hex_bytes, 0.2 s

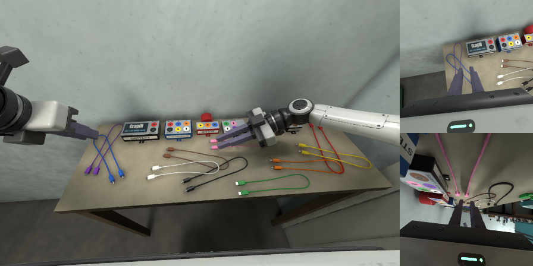R 74 417 310, -86 50 -7, 7 0 -100, 21. L -304 305 252, -2 88 47, 100 1 4, 21. Base. Head -2 50. Camera 1338, 0 76 65, 100 0 0

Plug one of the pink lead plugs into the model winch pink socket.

84C7F68947DF81A7D1D62800800800800800800D6E800800800800800
